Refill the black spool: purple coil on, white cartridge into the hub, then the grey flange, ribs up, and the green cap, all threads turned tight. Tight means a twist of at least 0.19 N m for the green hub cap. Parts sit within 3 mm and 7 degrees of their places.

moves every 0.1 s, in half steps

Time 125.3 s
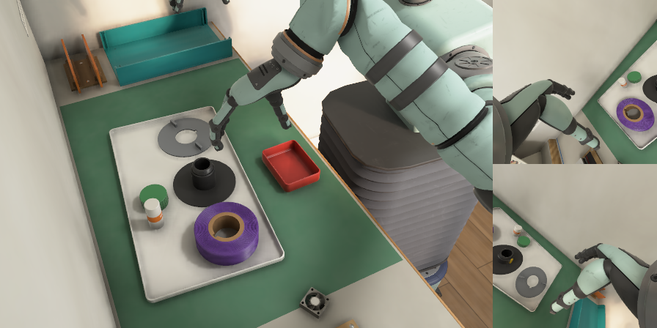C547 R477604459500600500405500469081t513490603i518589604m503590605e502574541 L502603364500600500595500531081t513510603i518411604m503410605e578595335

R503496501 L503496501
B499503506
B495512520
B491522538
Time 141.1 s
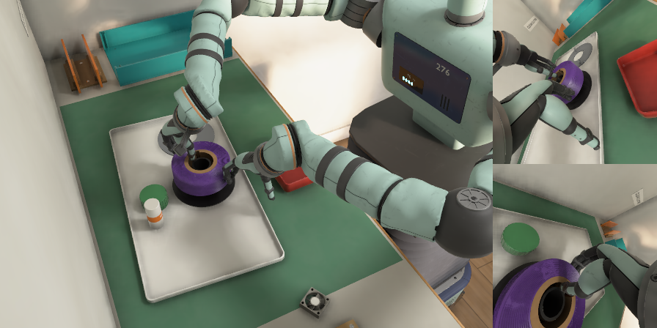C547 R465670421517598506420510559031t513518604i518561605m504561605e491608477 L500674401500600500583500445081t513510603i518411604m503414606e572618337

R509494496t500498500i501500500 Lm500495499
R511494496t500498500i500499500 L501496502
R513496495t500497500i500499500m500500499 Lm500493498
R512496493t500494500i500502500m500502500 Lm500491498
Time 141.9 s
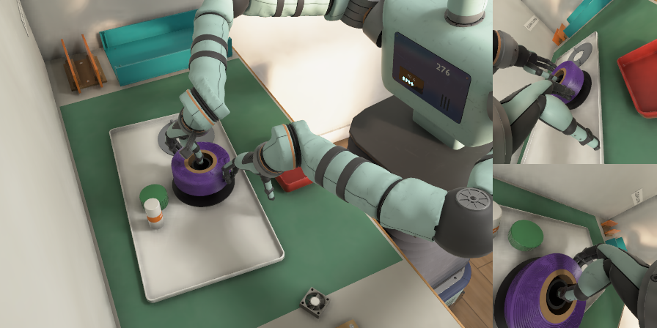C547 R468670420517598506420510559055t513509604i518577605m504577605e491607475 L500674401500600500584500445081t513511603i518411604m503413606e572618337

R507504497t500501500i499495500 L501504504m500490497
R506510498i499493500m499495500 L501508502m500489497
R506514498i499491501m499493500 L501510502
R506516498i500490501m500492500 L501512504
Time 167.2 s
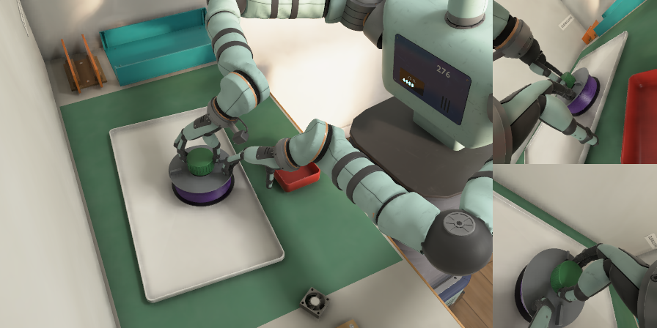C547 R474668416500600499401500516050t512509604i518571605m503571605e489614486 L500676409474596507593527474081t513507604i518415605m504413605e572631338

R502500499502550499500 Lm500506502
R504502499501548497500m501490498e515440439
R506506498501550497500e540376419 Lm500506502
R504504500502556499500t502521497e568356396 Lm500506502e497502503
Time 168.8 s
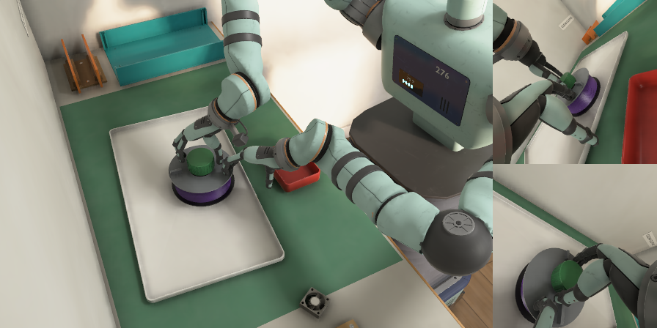C547 R474668415500600501400500502066t513500604i518579605m503579605e500580475 L500676409474596507593527474080t513507604i517415605m503413605e572631338

R501498502497390499500
R501498502500390500500e481532597
R501498502500402500500
R501498502499414498500
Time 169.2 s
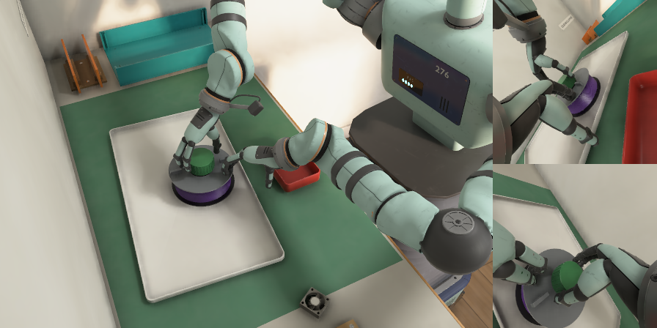C547 R475668415500600501429500430064t513501604i518578605m503577605e496586496 L499676410474596507593527474080t513507604i518414605m503414605e572631338

R501500502499420498500
R498498501497426499500e492530529 Lm500509502
R497498499497428499500e480566533
R498498501500424500500e476590528 Li499500500e497500503
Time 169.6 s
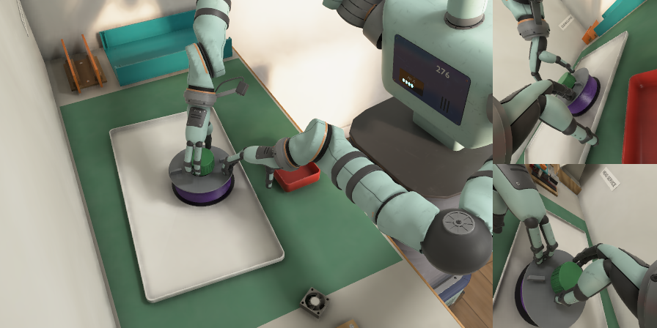C547 R475668416500600501479501402064t513501604i518578605m503577605e494593503 L500676409474596507593527474080t513507604i518414605m503413605e572631338

R500500504500412500500
R500498504499398498500t500503500i500497500m500497500
R502496499499390498500t500505500i500494500m500495500
R503496497497396499500t500505500m500495500e483574432
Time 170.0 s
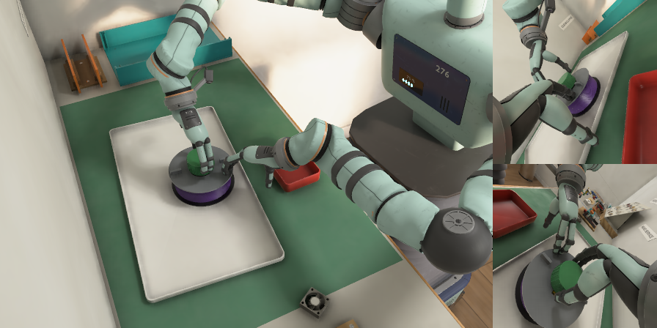C547 R475668416500600501550501414059t513503604i518575605m504575605e490610500 L499676410474596506593527474080t513507604i517414605m503414605e572631338

R501498497498436501500t500505500i500494500m500495500 Lm500509501
R500500500500478500500t500501500i500499500m500500501
Rt500509500i500495500m500499500
R503498501503508501500t501521498i500488499m500495499
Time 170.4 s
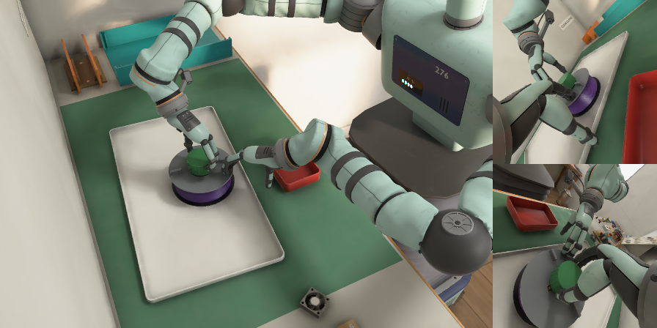C547 R474668416500600499573499431053t513506604i518571605m504572606e489616494 L499676410474596507593527474080t513507604i517414605m503414605e572631338

R504498499503546501500t502531494i499480497m500490498e504508533
R503498497500588500500t502531494i499480497 Li501500500
R502498499500606500500t503532493i499478496m500489498 Lm500509502
R502498499501608502500t503529494i500480497m500490498
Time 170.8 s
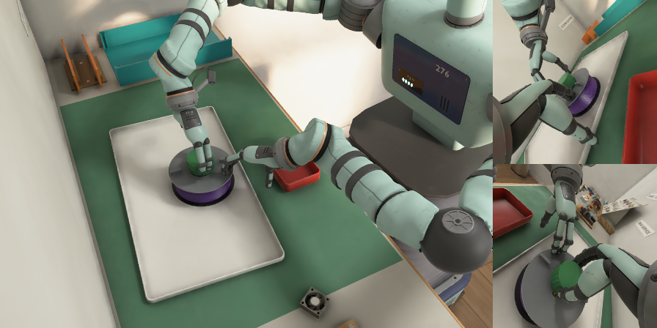C547 R475668416500600501526501403050t512508604i518570605m503571605e491614505 L499676410474596506593527474080t513507604i518414605m503414605e572630338

R501500497501604502500t503524496i500483498m500491499
R503500497498598501500t502518498i499487499m500494500
R504500499498598501500t502514499i499490500m500495500
R501498497500598500500t503510500i499493500m501496500
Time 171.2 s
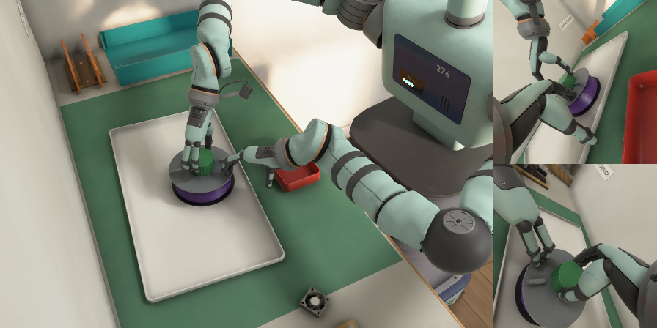C547 R475668416500600500452500412051t511508604i518571605m503571605e492605507 L500676410474596507593527474080t513507604i518414605m503414605e572630338

R499498498500602500500t504508500i500493500m501496500e493482447
R499500498501608502500t504512499i500490499m500494499 Lm501510502
R499500498501610502500t503520497i499484498m500492498
R499498498501610502500t504531494i499478496m500488498e505468393
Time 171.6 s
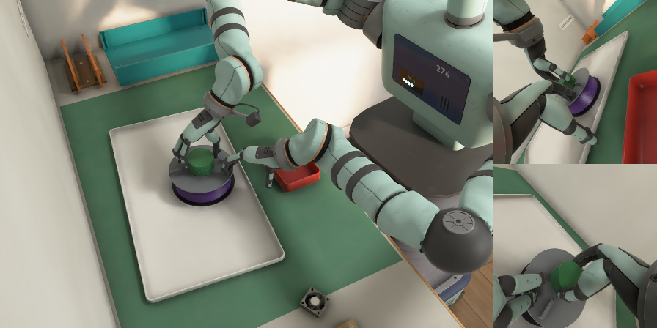C547 R474668416501600499404500473051t513508605i518570605m503571605e491601494 L499676409474596507593527474080t513507604i518414605m504414605e572630338

R500498500503610501500t503530494e518454382
R500498500503610501500t503528495i499480497m501490499
R502500499504608499500t503525496i499482498m501491499e538456383 Lm500510501
R505502502506604498500t503522497i499485498m500492499e577428362
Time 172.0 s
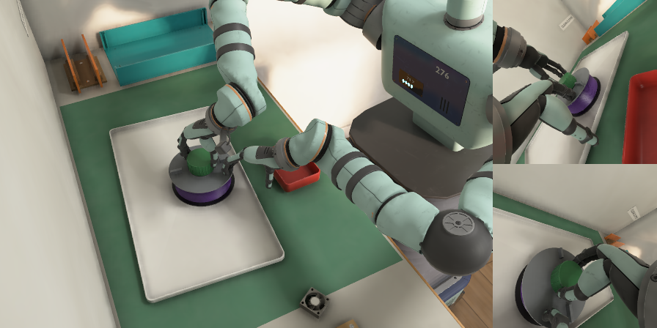C547 R474668416501600499415501552050t513508605i518571605m503571605e496591470 L499676409474596507593527475080t513507604i518414605m504414605e572631338

R503498501503586501500t502513499i500491499m500495499e586434372
R499494498500548504500t498502500i500498500m500499500
Rt497499500i500499500m500501500
Rt499498500i500501500m500501500e507500489
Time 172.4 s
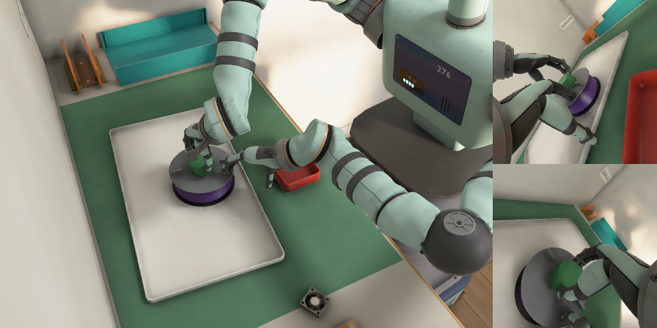C547 R474668416500600500442500581053t513507605i518572605m503572605e507582454 L500676409474596507593527474080t513507604i518414605m504414605e572630338

Rt499498500m500501500
Rt500498500i500502500m500502500
R500496500t500494500i499506500m500506500 Lm500509502
Rt500495500m500505500
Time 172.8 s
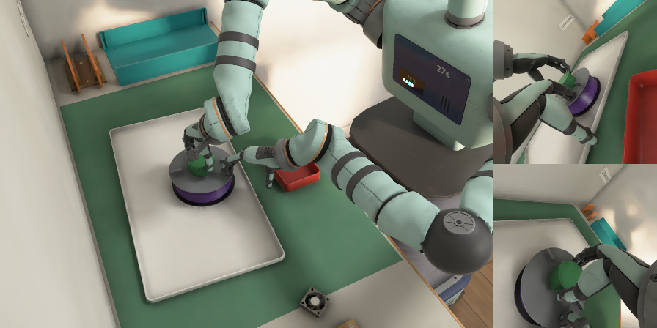C547 R474668415500600500442500581059t513504605i518575605m503575605e508581454 L500676409474596507593527474080t513507604i518414605m504414605e572630338

Ri500503500m500503500
R498500501t500499500
R496500501i500499500
hold
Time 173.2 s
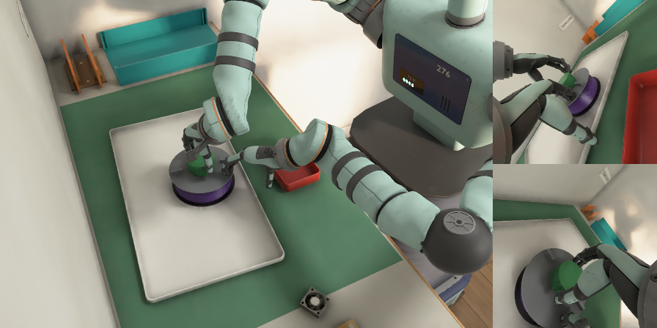C547 R474668415500600500442500581065t513500605i518578605m503578605e508581454 L500676409474596507593527474080t513507604i518414605m503414605e572630338

hold
R501498502500454500500
R503498501500408500500
R503498501499392498500t500501500
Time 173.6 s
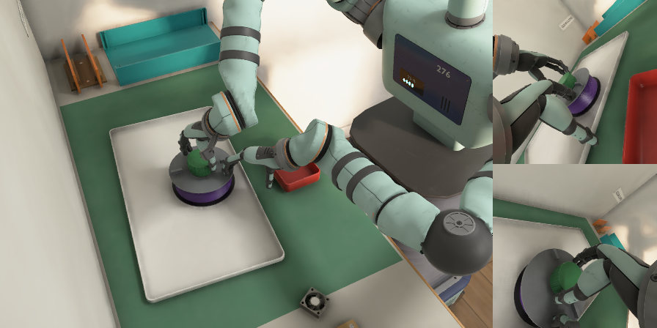C547 R474668415500600500418499557065t513500605i517578605m503578605e506579460 L500676409474596507593527474080t513507604i518414605m504414605e572630338

R503498501499390498500
R502500499500390500500
R502500499500392500500
R501500502499392498500
